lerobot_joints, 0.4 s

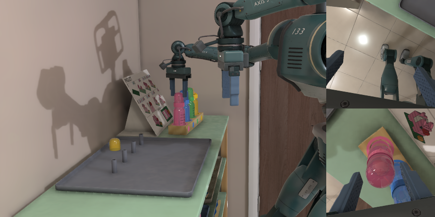R joints 54 68 -41 76 -106 100 134, 460 -527 183, 1 0 -100, 73 -68 0, 60. L joints -30 124 37 121 117 -78 48, 367 273 293, 0 0 -100, 0 -100 0, 110. Torso joints 389. Base. Camera 550 1333 468, -1 -98 -19, -100 2 -3
{"right_j1.pos": 53.6, "right_j2.pos": 68.0, "right_j3.pos": -40.8, "right_j4.pos": 75.9, "right_j5.pos": -106.3, "right_j6.pos": 100.4, "right_j7.pos": 133.8, "right_grip.pos": 54, "left_j1.pos": -29.5, "left_j2.pos": 124.0, "left_j3.pos": 37.4, "left_j4.pos": 121.3, "left_j5.pos": 116.7, "left_j6.pos": -77.6, "left_j7.pos": 47.7, "left_grip.pos": 100, "t1.pos": 389.1, "forward.pos": 0.0, "left.pos": 0.0, "turn_left.pos": 0.0}

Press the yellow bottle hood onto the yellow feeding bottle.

{"right_j1.pos": 65.6, "right_j2.pos": 57.8, "right_j3.pos": -45.2, "right_j4.pos": 67.7, "right_j5.pos": -111.7, "right_j6.pos": 106.0, "right_j7.pos": 104.6, "right_grip.pos": 54, "left_j1.pos": -29.6, "left_j2.pos": 124.1, "left_j3.pos": 37.4, "left_j4.pos": 121.3, "left_j5.pos": 116.7, "left_j6.pos": -77.6, "left_j7.pos": 47.7, "left_grip.pos": 100, "t1.pos": 389.1, "forward.pos": 0.1, "left.pos": 0.2, "turn_left.pos": 0.0}
